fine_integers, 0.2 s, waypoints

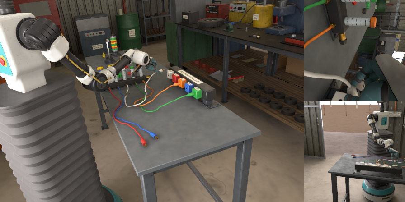R 685 -211 970, 63 -40 -66, 54 84 0, 5, tips 15 33 124, 16 62 125, 6 45 63, -10 43 56, -22 42 51. Base. Camera -476 -1048 1474, 70 55 -44, 58 -81 -9
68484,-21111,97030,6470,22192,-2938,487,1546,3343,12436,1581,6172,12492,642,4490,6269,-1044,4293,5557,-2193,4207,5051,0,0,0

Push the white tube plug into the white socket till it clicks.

68693,-21349,96125,6688,22318,-2906,0,1726,4232,12201,1683,5429,12281,639,4496,6268,-1022,4265,5570,-2150,4208,5045,-6,-4,-2
